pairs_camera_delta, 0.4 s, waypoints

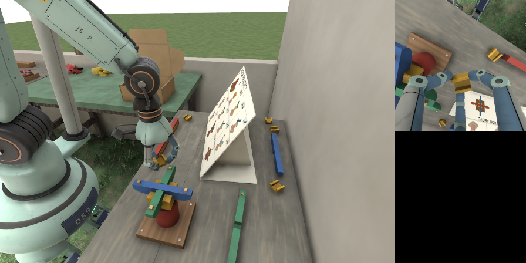R -110 86 578, 3 82 57, 28 -56 78, 34, tips 0 -25 146, 21 12 146, -22 13 146. Base. Camera 527, -3 -82 -57

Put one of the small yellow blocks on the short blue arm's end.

position x=-20 y=-11 z=-78 rotation rx=-1.8 ry=-24.5 rz=-16.9 grip=-15 thumb thumb_x=+0 thumb_y=+7 thumb_z=-3 index index_x=-8 index_y=-6 index_z=-3 middle middle_x=+9 middle_y=-5 middle_z=-3 | base forward=+0 left=+0 turn_left=+0.0
